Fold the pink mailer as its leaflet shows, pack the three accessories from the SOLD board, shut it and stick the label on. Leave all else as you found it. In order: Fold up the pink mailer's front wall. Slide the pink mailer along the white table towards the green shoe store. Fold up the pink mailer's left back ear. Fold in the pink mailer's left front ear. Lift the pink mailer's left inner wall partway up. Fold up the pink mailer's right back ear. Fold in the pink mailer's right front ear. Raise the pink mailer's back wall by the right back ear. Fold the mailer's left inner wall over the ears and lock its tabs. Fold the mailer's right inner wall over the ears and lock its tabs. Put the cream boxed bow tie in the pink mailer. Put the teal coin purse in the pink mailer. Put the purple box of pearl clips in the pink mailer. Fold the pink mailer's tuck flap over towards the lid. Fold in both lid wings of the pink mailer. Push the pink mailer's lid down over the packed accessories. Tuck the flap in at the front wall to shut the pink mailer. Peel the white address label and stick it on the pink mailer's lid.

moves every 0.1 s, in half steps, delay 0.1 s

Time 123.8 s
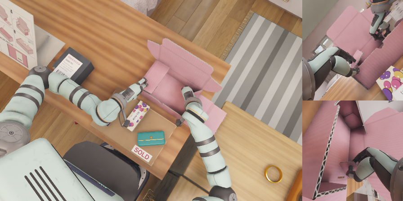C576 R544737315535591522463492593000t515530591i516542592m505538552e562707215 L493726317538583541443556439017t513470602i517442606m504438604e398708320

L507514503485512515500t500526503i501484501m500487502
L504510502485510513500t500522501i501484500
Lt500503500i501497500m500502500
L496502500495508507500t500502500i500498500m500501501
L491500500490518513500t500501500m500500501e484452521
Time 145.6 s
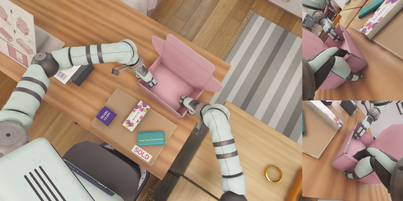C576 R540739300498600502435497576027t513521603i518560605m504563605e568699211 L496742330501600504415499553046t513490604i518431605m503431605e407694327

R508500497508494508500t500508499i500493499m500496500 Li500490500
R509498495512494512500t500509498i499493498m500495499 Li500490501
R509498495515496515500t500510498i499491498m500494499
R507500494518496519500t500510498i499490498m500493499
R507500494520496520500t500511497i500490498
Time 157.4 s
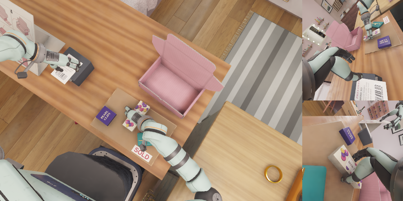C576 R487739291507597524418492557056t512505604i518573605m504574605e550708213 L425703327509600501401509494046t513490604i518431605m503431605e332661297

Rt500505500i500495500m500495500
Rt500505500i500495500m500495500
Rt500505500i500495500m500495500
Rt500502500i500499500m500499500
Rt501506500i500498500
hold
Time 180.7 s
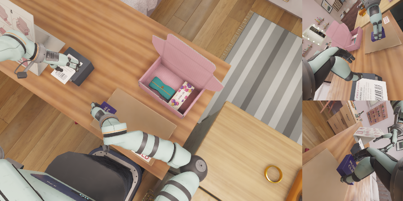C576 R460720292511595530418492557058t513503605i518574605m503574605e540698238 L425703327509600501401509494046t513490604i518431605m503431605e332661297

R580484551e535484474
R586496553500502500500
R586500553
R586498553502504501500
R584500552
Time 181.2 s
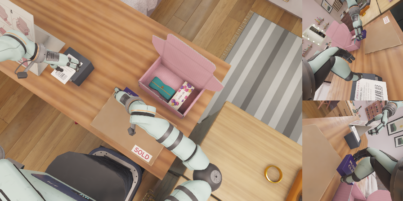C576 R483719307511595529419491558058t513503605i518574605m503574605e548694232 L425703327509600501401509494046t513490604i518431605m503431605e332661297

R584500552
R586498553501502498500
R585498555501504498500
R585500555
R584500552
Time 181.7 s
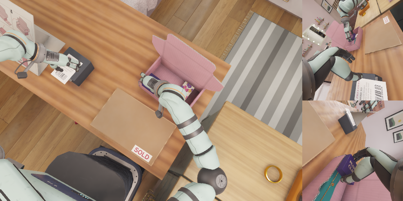C576 R507719323511595529420491560058t513503605i518574605m503574605e550690232 L425703327509600501401509494046t513490604i518431605m503431605e332661297

R580502551501502498500
R574510545501504498500
R548526530
R521540511
R506534501
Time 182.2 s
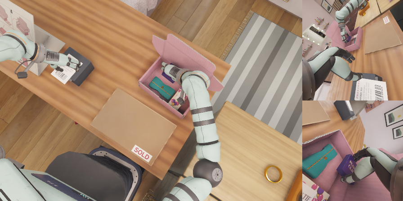C576 R523724333512595529421491561058t513503605i518574605m503574605e546690236 L425703327509600501401509494046t513490604i518431605m503431605e332661297

R503518499
hold
hold
hold
R500522496
R501546494
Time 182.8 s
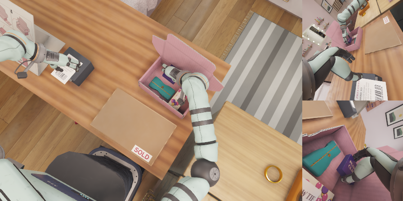C576 R524729333513595529421492561058t513503605i518574605m503574605e545694236 L425703327509600501401509494046t513490604i518431605m503431605e332661297

R502542496
R500530496
R499524497
R501520498
R500510496
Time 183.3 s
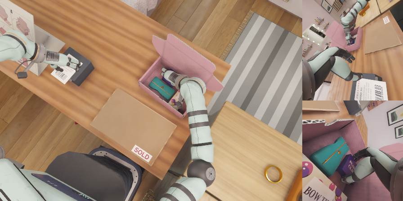C576 R524739333512595529421492561058t513503605i518574605m503574605e543698235 L425703327509600501401509494046t513490604i518431605m503431605e332661297

hold
hold
hold
Rt501503500i500499500m500499500
Rt499500500i500500501m500499500
Rt500499500i500501500m500501500
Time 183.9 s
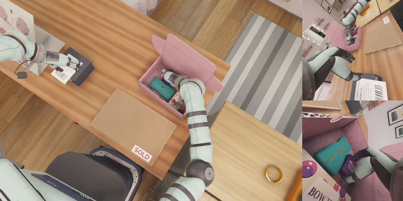C576 R524741333513595529421492561059t513502604i518575606m503574606e542699235 L425703327509600501401509494046t513490604i518431605m503431605e332661297

Rt500498500i500502500m500502500
Rt500498500i500503500m500503500
Rt500497500i500503500m500503500
Rt500498500i500503500m500504500
hold
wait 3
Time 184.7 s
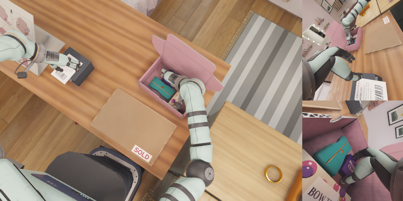C576 R524741333513595529421492561067t513499604i518579606m503580606e542699235 L425703327509600501401509494046t513490604i518431605m503431605e332661297

Le506532507
Le504562506
Le508580506
Le518588508
Le527596508
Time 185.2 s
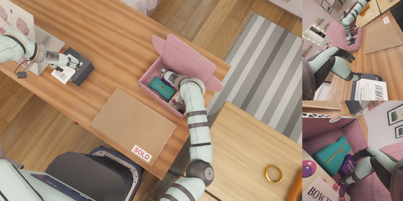C576 R524741333513595529421492561067t513499604i518579606m503580606e542698235 L425703327509600501401509494046t513490604i518431605m503431605e333672297

Le536596507
Le546592505
R501498498 Le557590503
Le560578502
hold
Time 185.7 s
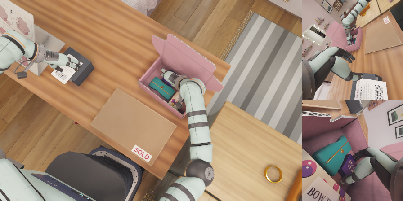C576 R524741333513595529421492561067t513499604i518579606m503580606e542699235 L425703327509600500401509494046t513490604i518431605m503431605e343698298

Le514512502
hold
hold
hold
R499476497 L543482497501490498500t500495500i500505500m500505500
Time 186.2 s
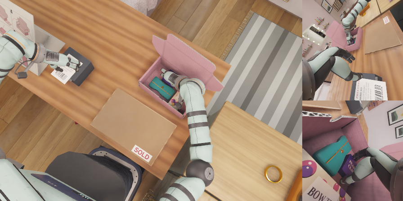C576 R524741333513595529421492561067t513499604i518579606m503580606e542699235 L425703327509600501401509494046t513490604i518431605m503431605e347703298

R501452498 L584468498502480496500e560488542
R503426497 L599464498503478497500t500495500i500505500e576486546
R504408495501500503500t500503500i500499500m500498500 L600464496503478497500t500496500i500505500m500504500e580482542
R505416489499508508500t500509500i500494500m500492500 L598462495502478495500t500496500i500504500m500504500e582478538
R508436482495518515500t500512500i500490500m500488500 L596462494502478495500m500504500e586476533
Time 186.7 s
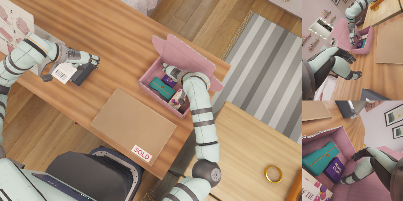C576 R524724333511595529422490562065t513500604i518578606m503579606e546692235 L448695327510599504403511476034t513484604i518438605m503437605e362699307

R512462477495524522500t500512500i500490500m500488500 L598464495502476495500t500497500i500502500m500501500e590474529
R515482476497528523500t500511500i500491500m500488500 L600464496502476495500t501489498i499508498m500503499e591472520
R518492475496528524500t500509500i500490500m500495500 L598464495502478495500t500499500i500501500m500501500e594470515
R518494475494528524500t500503500i500495500m500494500 L597462497502478495500t500492499i500505499m500503500e594468509
R513494475495528522500t500503500i500495500 L597464497504478495500t499505501i500496501m500499501e596466501
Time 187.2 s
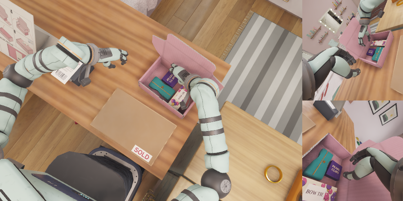C576 R528717326497597523446479581033t513517605i518562606m503563606e553689227 L478685327513599507412515454022t513477604i518443605m503441605e392689315

R513492475497528523500t500500499i500497499m500498499 L596464496504478495500e595464493
R514494473496528524500t500505499i500494499m500498499 L596462496503476493500
R513494475494528524500t499500500i500498500m500499500 L596464496503476493500
R513492475495526522500t500503500i500497500m500498500 L597464499504478495500t500501500
R513494475495526522500t500500501i500502500m500500501 L594464504504478495500
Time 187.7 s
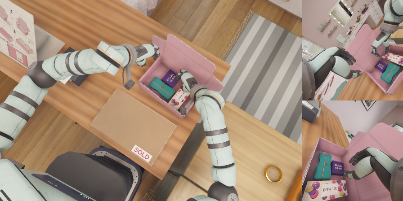C576 R532716319481596522475474593027t513519604i518558605m503559605e558690217 L505676327514598512424518437028t512481604i517440605m503440605e418676310

R515494476495528522500 L588468523502478495500
R513494475494528524500m500501500 L581474544502478496500
R510492476496528524500 L568478554503480497500
R510494476495528522500 L555482555503484497500
R511494474495528522500 L535486539502490496500
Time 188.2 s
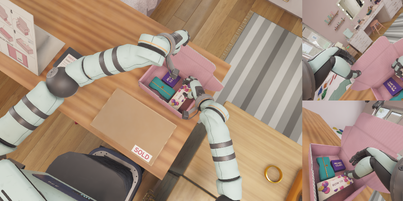C576 R535715314468591524504476597028t513519605i518560605m503560605e560689209 L525671336512598515437519425028t512481604i517440605m503440605e435663300

R513494475495528522500 L515490520503494497500
R511494474495526522500 L501494507503496499500
R510494476495526522500e504506471
R510494476496528524500 L496496500
R513494475494528524500
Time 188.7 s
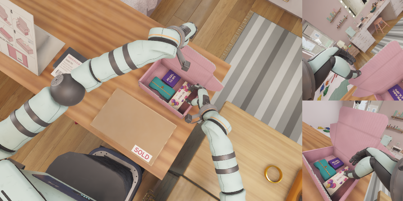C576 R539714306454583531537486592028t513519605i518560605m503560605e563689198 L529670341512598516440520422028t512481604i517440605m503440605e443654292

R513496475495528522500
R511500474495528522500
R508510477496524520500
R505520483498518514500
R502518490499512508500
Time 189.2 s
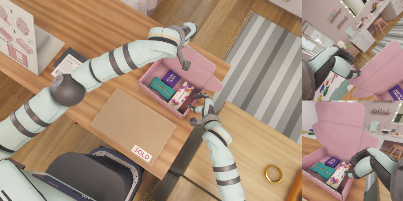C576 R543716301447575540559498581028t513519605i518560605m503560605e563690191 L529670341512598516440521422028t512481604i517440605m503440605e443654292

R501508494498506505500
hold
hold
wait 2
L493498497
R496498500 L491498496
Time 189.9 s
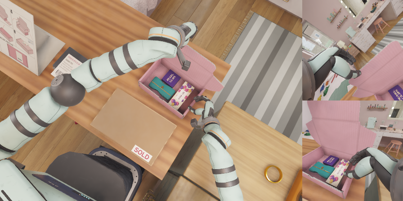C576 R543718300447574541561501579028t513519605i518560605m503560605e563690190 L529670341512598517440521422028t512481604i517440605m503440605e442654292

R494498499 L488496497
hold
hold
hold
R498506499 L497510497
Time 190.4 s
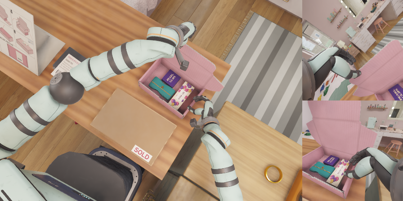C576 R543718300447574541561501579028t513519605i518560605m503560605e563691190 L528670341512598516440521422028t512481604i517440605m503440605e442655293

R496516500 L496522498
R496518500 L498526499
R496518500 L496528500
R496520498 L496526498
R496518498 L496524498
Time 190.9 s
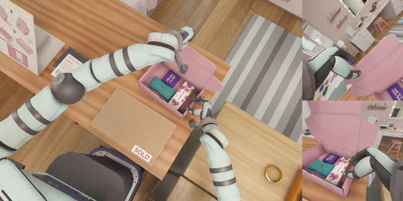C576 R543723300447574540561501579028t513519605i518560605m503560605e562693190 L529677341512598517440521422028t512481604i517440605m503440605e441659294

R496510498 L496512498
L496502498498502499500
hold
L497498501500500500500t500498500i500503500m500503500
Rm498500502 Lt500495500i500505500m500505500
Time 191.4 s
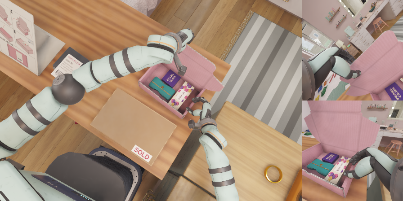C576 R543724300447574541561499579028t513519605i518560605m505560604e562694190 L529679341513598516440520423028t512481604i517440605m503440605e441662295

Rm498500502 Lm500505500
R496508498 Lt500496500i500505500m500505500
Rm498500502 Lt500496500i500505500m500505500
Li500505500m500505500
Lt500497500i500505500m500505500
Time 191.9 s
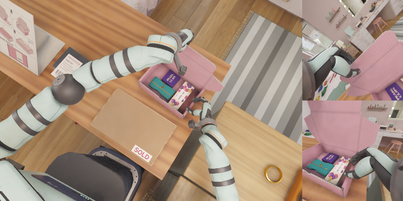C576 R543724300447574542561499579028t513519605i518560605m504559605e562695190 L529679341513598516440520423015t513475604i517448605m503448605e441661295

Rm497501502 Lt500496500i500505500m500505500
Lt500496500i500505500m500505500
Lt500496500i500506500m500506500
Rm498501502 Lt500496500i500506500m500506500
Lt500496500
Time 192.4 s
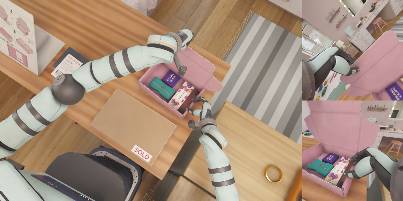C576 R543724301447574542561499579028t513519605i518560605m503559605e562694190 L529679341513598516440520423002t513470604i518456606m503456606e441661295

Rm498502502 Lt500499500i500502499m500501499
Lt501489495i499508496m500504497
Lt503477489i499514493m501507495
Lt504469484i498518490m501509495
hold
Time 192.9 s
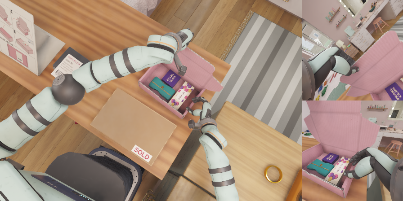C576 R543724300447574542561499579028t513519605i518560605m503559605e562694190 L529679341513598516440520423000t513468604i516459605m504458604e441661295

Li499518490
Lt504472485m500509495
Rm498503503
L500498500
hold
hold
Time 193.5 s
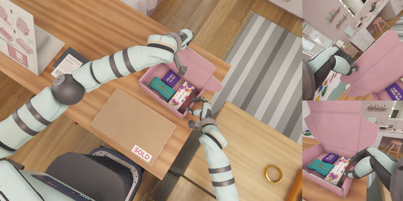C576 R543723300447574542561499579028t513519605i518560605m503559606e562694190 L529679341513598516440520423000t513468604i518458605m507458605e441661294

Rm498503502 L497498497513500490500
L493500495523500482500
L490504493527500479500m497510494
L492504492527500477500
L493506490527500477500e464540523
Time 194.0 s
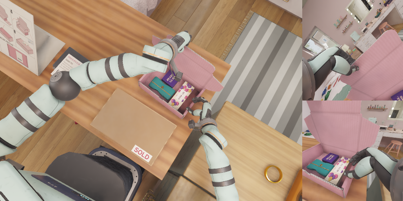C576 R543723300447574542561499579028t513519605i518560605m503559606e562694190 L528679341523593530443538427000t514467604i518458605m507458605e434670300

L495508491527500479500
Rm498504501 L496510494529500480500
L497514497529500480500
Rm498503501 L497518497527500479500
L497520497527500477500t504474486i497521489m497512493
